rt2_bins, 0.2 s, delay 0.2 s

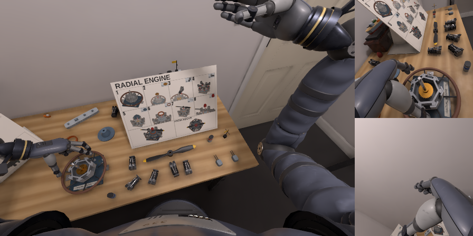R 454 -98 531, -11 99 5, 99 11 5, 96, tips 15 -12 123, 21 106 124, 4 106 125, -13 107 122, -28 104 102. L 305 383 85, -21 -23 -95, -71 70 -1, 96, tips 16 12 123, 23 -105 125, 6 -104 126, -10 -40 66, -22 -39 59. Base. Head 0 54. Camera 123 0 626, 58 0 -81, 0 -100 0

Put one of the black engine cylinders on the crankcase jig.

0 128 128 128 128 128 128 0 128 128 128 128 128 128 128 128 128 128 128 128 128 128 128 158 124 131 132 120 112 51 128 118 128 128 136 128 128 135 128 128 128 128 128 128 128 128 128 128 128 128
